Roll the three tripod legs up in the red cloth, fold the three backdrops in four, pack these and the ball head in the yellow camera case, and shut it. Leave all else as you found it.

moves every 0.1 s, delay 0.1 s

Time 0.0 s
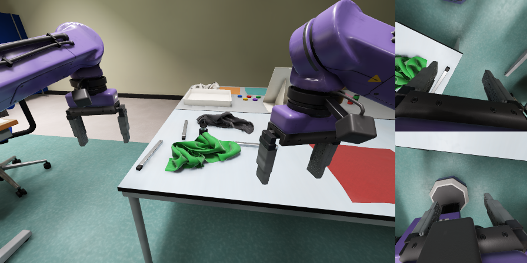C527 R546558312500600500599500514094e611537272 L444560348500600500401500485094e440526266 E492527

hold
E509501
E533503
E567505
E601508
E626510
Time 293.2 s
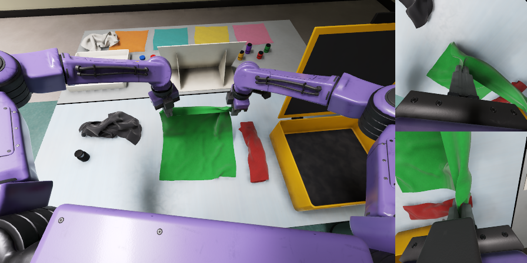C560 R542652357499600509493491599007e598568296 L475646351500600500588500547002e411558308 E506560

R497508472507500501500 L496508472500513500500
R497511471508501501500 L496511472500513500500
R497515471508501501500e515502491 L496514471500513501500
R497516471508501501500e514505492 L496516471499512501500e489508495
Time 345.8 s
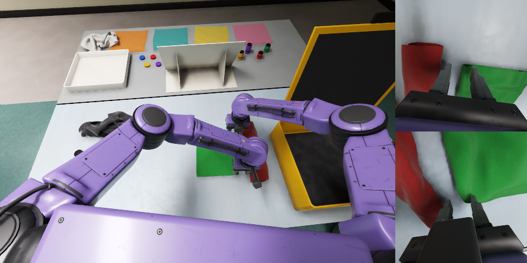C560 R547684352500600500400500500040e592583298 L549684305500600500400500500041e473593306 E506560

R496453496499507500500 L487455499500502500500e481470514
R497460496499513500500 L485462499500504500500e480474512
R496466495499517500500 L482469499500506500500e481480510
R496468494500518500504 L479471500500506501504e479482509
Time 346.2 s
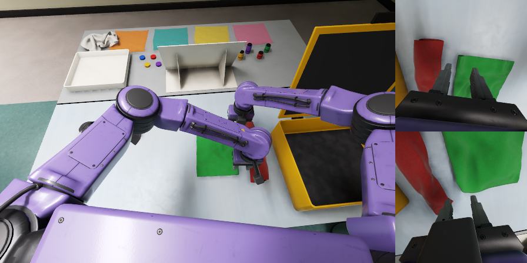C560 R546668351500600500400500506040e596573297 L546669305501600500400501502041e468583311 E506560

R495469493500519500500 L476473500500506501500
R495470491500519500500 L474473501500506500500
R495471490499519500500 L471474501499506500500
R495472489499518500500 L468475502499506500500
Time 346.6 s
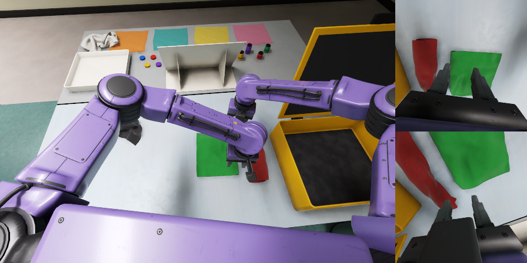C560 R545659349500600500404500527044e598566296 L539660305500600501400500509045e460577314 E506560

R495473489499518500500e502485497 L464476502500506501500e464483505
R494474488500519500504e503480494 L461477503500506501503e461485504
R494475487500519500500e502480494 L459478503500506501500e458486502
R494475486500519500500e501477494 L456480503500506501500e455486498
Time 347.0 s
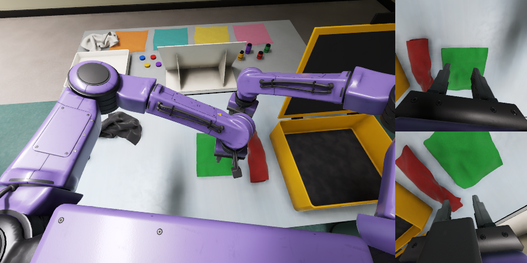C560 R543650345500600500412500547048e599559294 L528652306501600501401501516048e449571316 E506560

R494476485500519500500e501479493 L453481504500506501500e452486497
R493478484499519499500 L450482504499506501503e449488493
R493480483499518499500 L447483505499506500500e444489489
R492481482499518500504 L444484505499506500500e441491484
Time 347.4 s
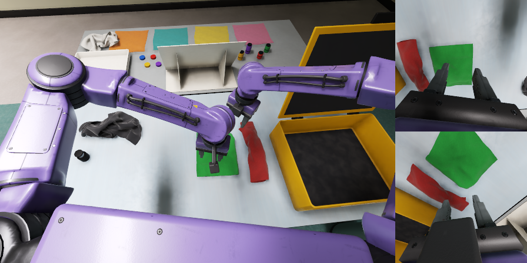C560 R541641341500600500424499565048e600551292 L513645307501600501403500522051e433566316 E506560

R492482481500518500500 L441486505500506501500e439493480
R492485479500519500500 L438488505500506501503e439496474
R492486479500519500500 L436489505500506501500e435499467
R492489478500519500500 L433491506500506501500e436502460
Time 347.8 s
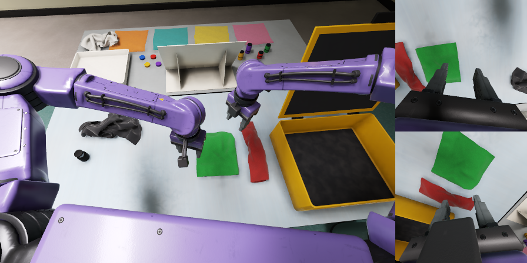C560 R539636335500600500439500579052e600545290 L495640309501600500404501529054e413564310 E506560

R491490478500519500500 L431493507500506501500e435505452
R491492477500518500503 L429494507500506501500e439508445
R491494478499517500500 L431496506499506501500e445510442
R492496479499515500500 L437497505499505501503e454511443
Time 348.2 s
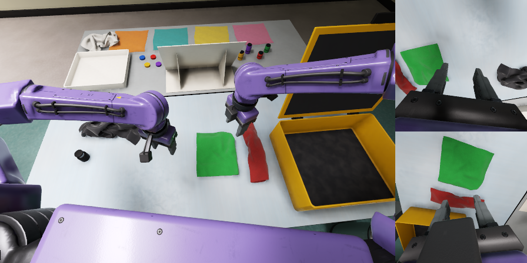C560 R536632328500600501457499590055e599539287 L473637311501600501407501535054e392565295 E506560

R494497484499512500500 L451499504499504501500
R496499489500508500500 L465500503
R499499494 L481500502
hold
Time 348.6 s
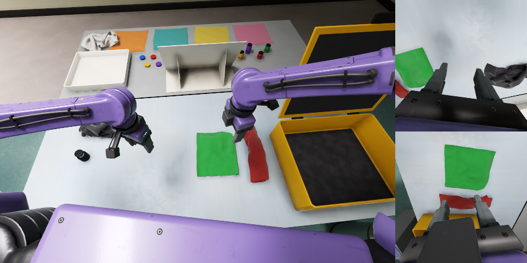C560 R534631322500600500471500596055e598535286 L456636313501600500408501540057e380568279 E506560

hold
hold
hold
hold
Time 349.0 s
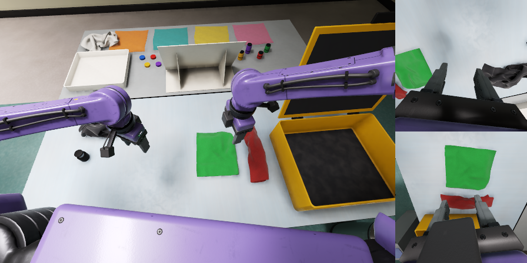C560 R533631321500600500472500596055e597535285 L454636313500600500409501540057e378568277 E506560

hold
B500500497
L500500500 B500500490
B500500478
B500500465
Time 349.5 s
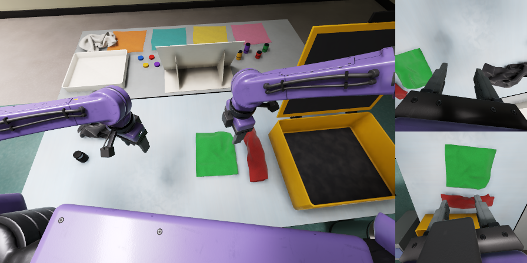C560 R534631321500600500472500596055e597535286 L454636313500600500409500540057e378568276 E506560

B500500452
R502501500500501500500 L502500501 B500500442
L502500501500501500500 B500500434
B500500428
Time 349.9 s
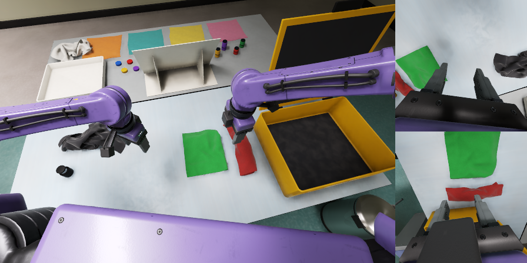C560 R534631321500600500473500596055e596535287 L454636313500600500409500540057e377568274 E506560

B500500422
R501499499 B500500418
B500500417
B500500417
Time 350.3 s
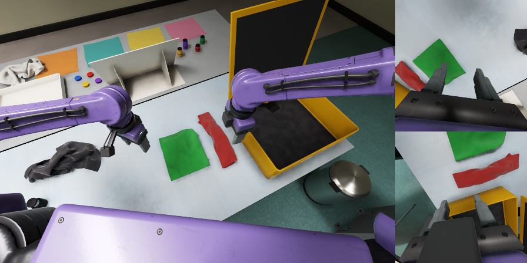C560 R534631321500600500473500596055e596535288 L454637313501600500409501541057e377568274 E506560

B500500419
B500500423
B500500429
R499500500 B500500437
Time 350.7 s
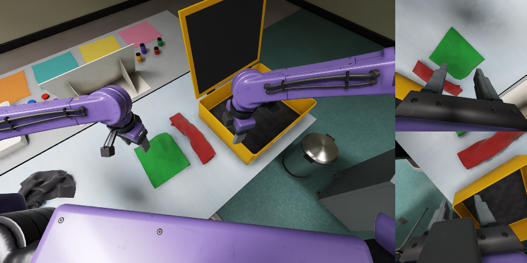C560 R534631321500600500473500596055e596535287 L454636313500600500409501541057e377568274 E506560

B500500446
B500500456
L499500499 B500500468
R499500500 B500500480
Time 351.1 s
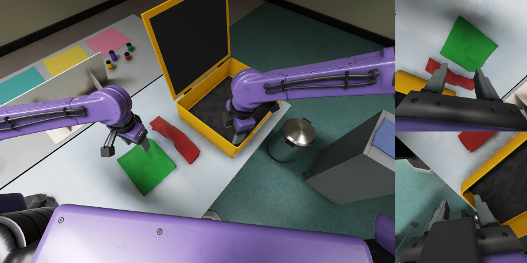C560 R534631321500600500473500596055e596535286 L454636313500600500409500541057e378568276 E506560

hold
R498500500 L498500499 B500500497
B500500499
L499500500 B500500497
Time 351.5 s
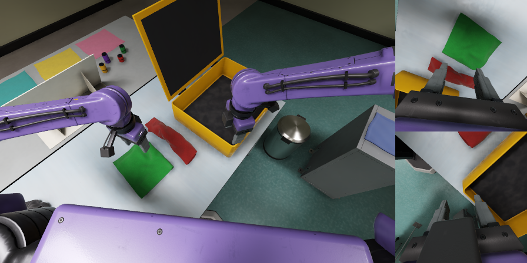C560 R533631321500600500473500596055e597535285 L454636313500600500409501541057e379568277 E506560

B500500495
B500500492
B500500491
B500500489
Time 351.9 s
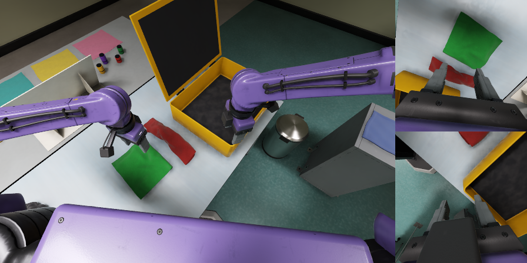C560 R533631321500600500473500596055e597535286 L453636313500600500409501541057e378568276 E506560

B500500488
B500500487
B500500486
B500500485
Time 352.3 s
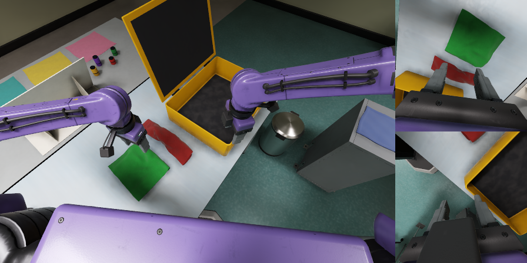C560 R533631321500600500473500596055e597535286 L453636313500600500409501541057e378568276 E506560

B500500484
B500500484
B500500483
B500500482
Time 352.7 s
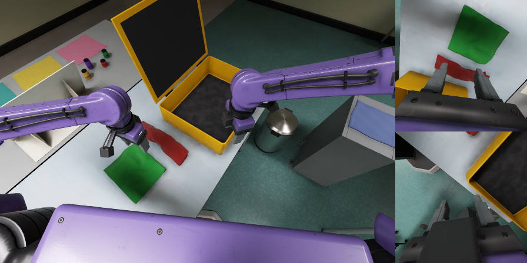C560 R533631321500600500473500596055e597535286 L453636313500600500409501541057e378568276 E506560

B500500481
B500500481
B500500481
B500500481
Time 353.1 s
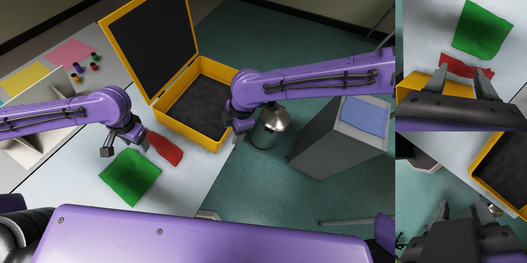C560 R533631321500600500473500596055e597535286 L453636313500600500409501541057e378568276 E506560

B500500481
B500500482
B500500482
B500500483
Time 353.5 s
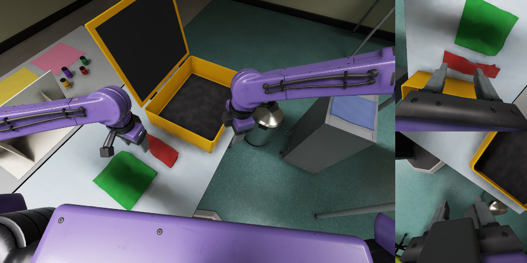C560 R533631321500600500473500596055e597535286 L453636313500600500409501541057e378568276 E506560

B500500483
B500500484
B500500485
B500500486
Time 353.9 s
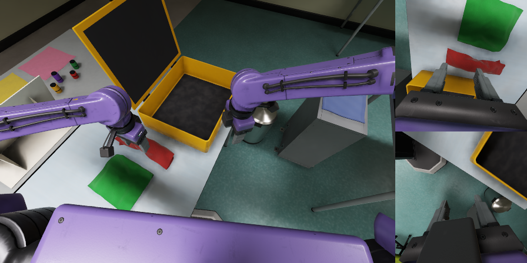C560 R533631321500600500473500596055e597535286 L453636313500600500409501541057e378568276 E506560

B500500488
B500500489
B500500490
B500500491
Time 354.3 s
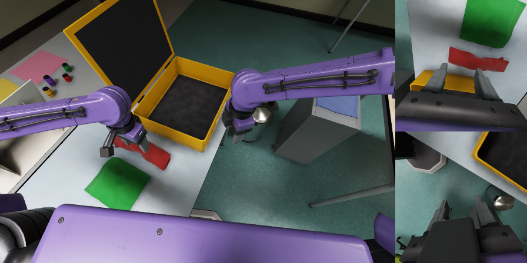C560 R533631321500600500473500596055e597535285 L453636313500600500409501541057e378568277 E506560

B500500493
B500500495
B500500497
hold
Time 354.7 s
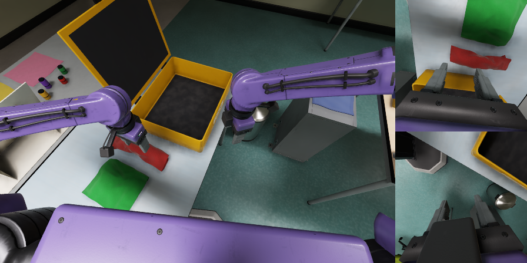C560 R533631321500600500473500596055e597535286 L453636313500600500409501541057e378568277 E506560

hold
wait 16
E500495
E500484
E500474
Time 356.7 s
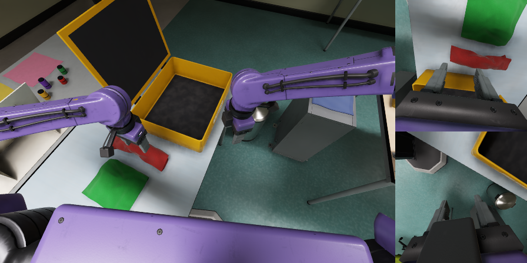C560 R533631321500600500473500596055e597535285 L453637313500600500409501541057e378568277 E506560

E500476
hold
hold
hold
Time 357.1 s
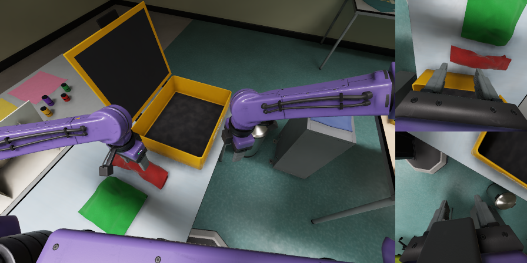C554 R533633320500600500473500596055e597537284 L453638311500600500409501541057e378570276 E506555

hold
hold
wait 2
B494500500
B483500500
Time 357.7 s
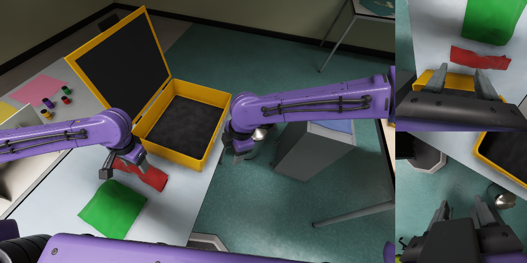C554 R533633320500600500473500596055e597537284 L453638311500600500409501541057e378570275 E506554

B468500500
B454500500
B444500500
B438500500
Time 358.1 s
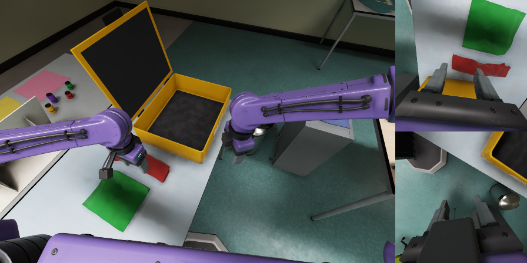C554 R533633319500600500473500596055e597537282 L453639311500600499409501541057e378570274 E506554

B435500500
B437500500
B443500500
B452500500
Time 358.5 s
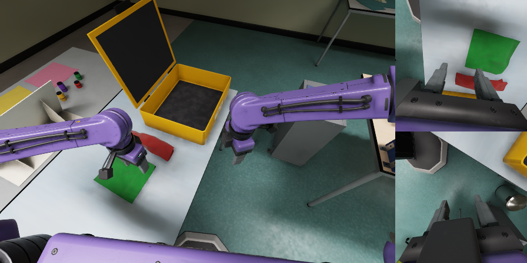C554 R533633320500600500473500596055e597537287 L453638312500600500409500541057e379570279 E506554

B464500500
B479500500
B493500502
B500500507
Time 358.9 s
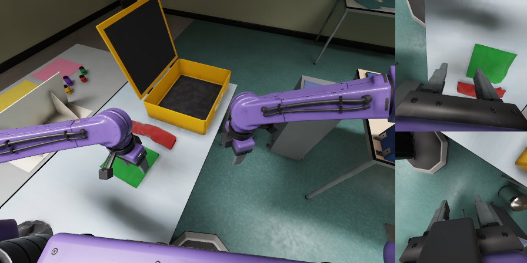C554 R533633320500600501473499596055e597537286 L453638312501600500409500541057e379570277 E506554

B501500515
B500500524
B500500532
L498499497 B500500540
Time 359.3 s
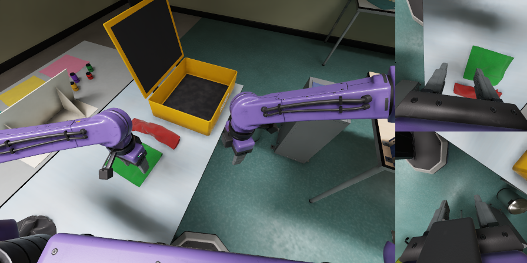C554 R533633320500600500473500596055e598537282 L453638311500600500409501541057e379570276 E506554

R499500500 B500500547
B500500555
B500500561
B500500567
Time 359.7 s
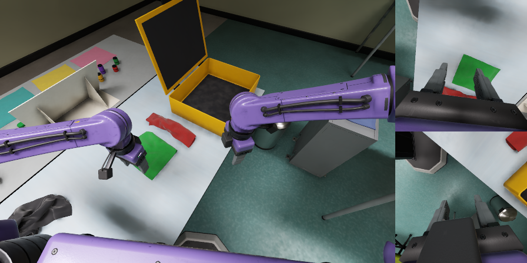C554 R533633320500600500473500596055e598537282 L453638311500600500409500541057e379570278 E506554

R498499499 B500500572
B500500577
B500500581
L500500500 B500500585
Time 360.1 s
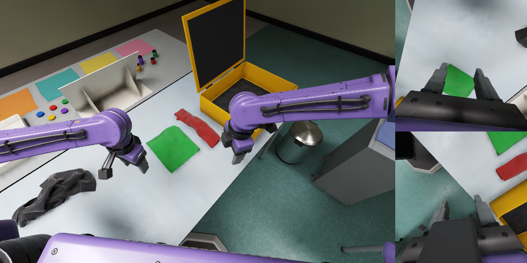C554 R533633320500600500473500596055e599537282 L453638311500600500409501541057e380570279 E506554

B500500587
L499500499 B500500588
B500500589
B500500589
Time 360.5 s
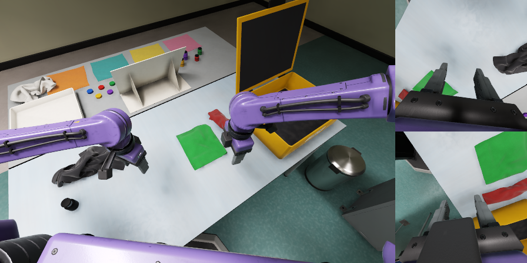C554 R533633320500600500473500596055e599537281 L453638311501600500409501541057e380570279 E506554

B500500588
B500500586
B500500584
B500500580
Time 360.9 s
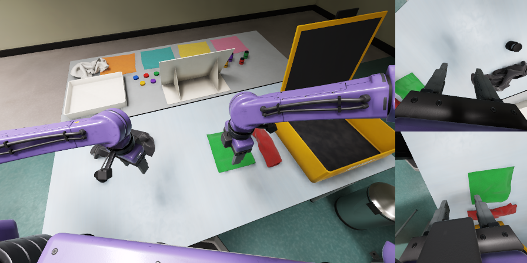C554 R533633320500600500473500596055e599537281 L453638311501600500409501541057e380570278 E506554

B500500576
B500500571
B500500565
B500500559
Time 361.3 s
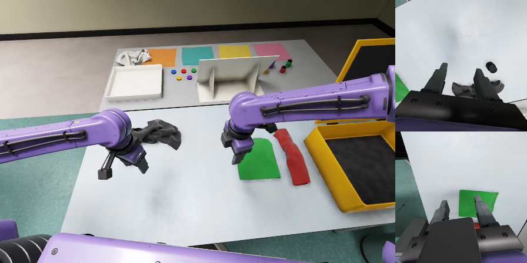C554 R533633320500600500473500596055e598537282 L453638311501600500409501541057e380570278 E506554

L501499500 B500500552
R501500500 B500500545
B500500537
L501500500 B500500529
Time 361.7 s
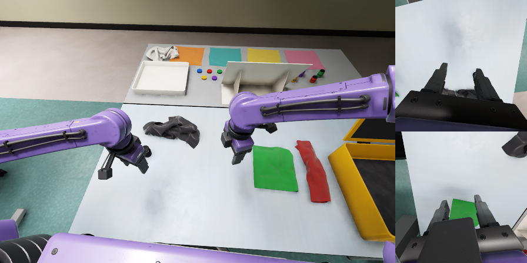C554 R533633320500600500473500596055e598537283 L453638311501600500409501541057e379570277 E506554

R501500499 B500500520
R501500499 L501500500 B500500511
R502500499 L502500500
hold
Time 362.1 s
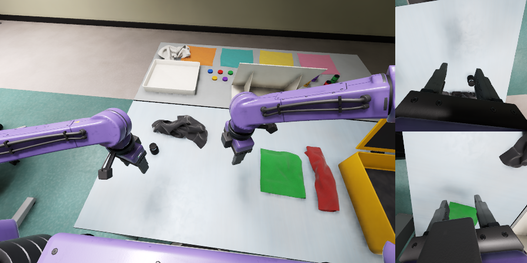C554 R533633320500600500473500596055e597537284 L453638311501600500409501541057e379570275 E506554

hold
hold
hold
hold
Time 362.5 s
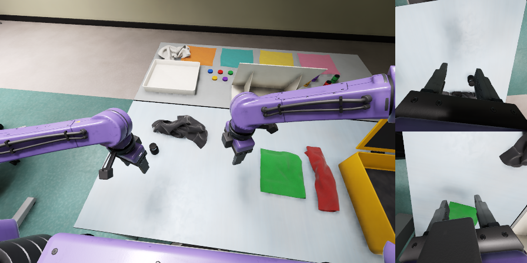C554 R533633320500600500473500596055e597537284 L453638311500600500409501541057e378570275 E506554

B507500500
B521500500
B537500500
B549500500
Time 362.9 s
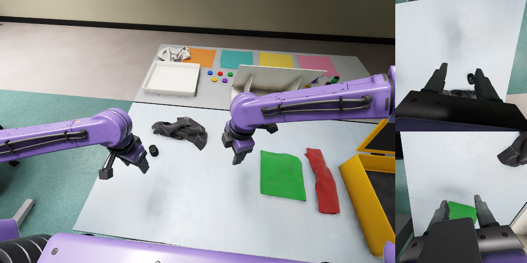C554 R533632321500600501473499596055e597537285 L454638312501600501409500541057e379570276 E506554

B553500500
B549500500
B538500500
B522500500
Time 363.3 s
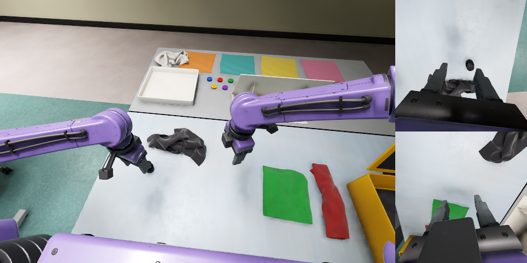C554 R533633319500600500473500596055e597536282 L453639310500600499409501541057e378570273 E506554

hold
hold
hold
hold
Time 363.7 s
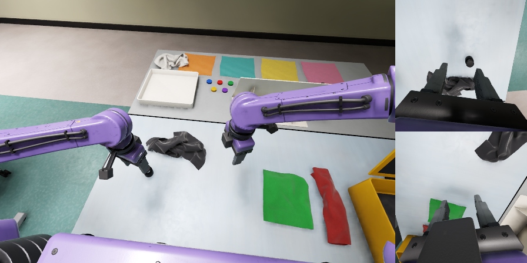C554 R533633320500600500473500596055e597537285 L454638311500600500409500541057e379570276 E506554

hold
hold
R500505499e500505500 L500505499e500505500
R500512498e500513500 L500512498e500513500
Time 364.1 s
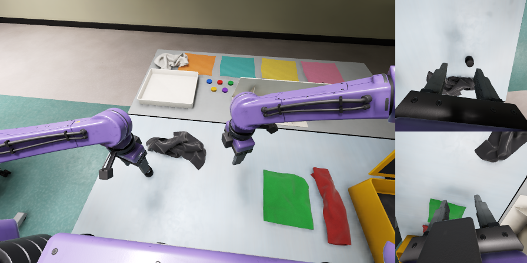C554 R533633319500600500473500596055e597537283 L453638311500600500409501541057e378570275 E506554

R500522499e500522500 L500522499e500522500
R500530501e499528501 L500530501e500528501
R500535501e499531502 L500535501e500530501
R500533501e499530502 L500533500e500529501
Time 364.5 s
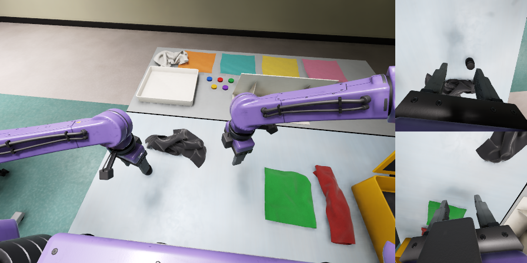C554 R533634320500600500473500596055e597536284 L453639311500600500409501541057e379569276 E506554

R500530500e500528501 L500530499e500528500
R500526499e500527500 L500526500e500527500
R500527499e500527500 L500526500e500527500
R500525500e501526499 L500525501e500527500
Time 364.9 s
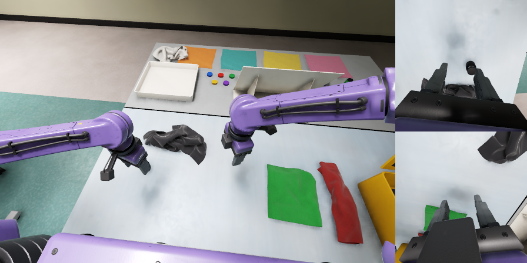C554 R533635320500600500473500596055e597536285 L454640311500600500409501541057e379570276 E506554

R500521500e501525498 L500521500e500525499
Re501517497 Le500518499
hold
hold
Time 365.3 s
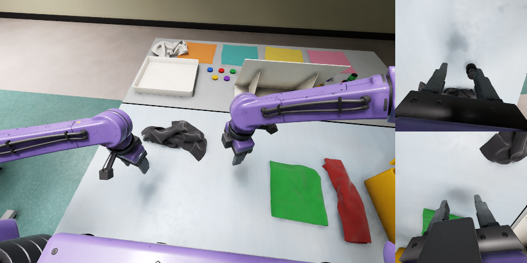C554 R533633319500600500473500596055e597536284 L453638311500600500409500541057e379570275 E506554

hold
hold
hold
Re510514504
Re519529506
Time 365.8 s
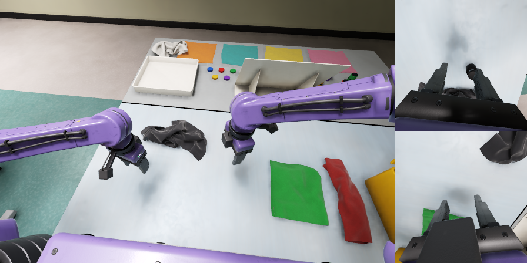C554 R533633320500600500473500596055e597536284 L453638311500600500409501541057e378570275 E506554

Re525542508
Re525547507
Re522548506
Re519549504
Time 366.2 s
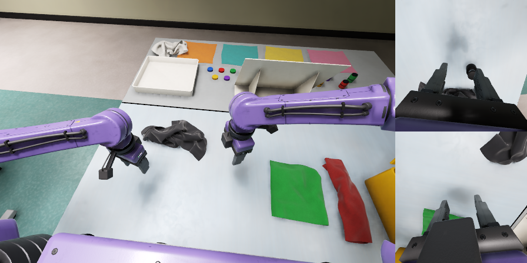C554 R533633319500600500473500596055e604547286 L453638311500600500409501541057e378570275 E506554

Re515549503
Re511548502
Re508540501
hold
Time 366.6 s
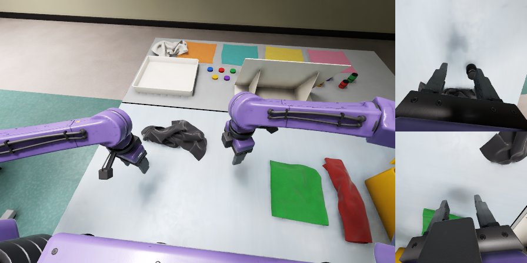C554 R533633319500600500473500596055e609563287 L453638311501600500409501541057e378570275 E506554

hold
hold
hold
R499500501500502500500 L500500502500501500500
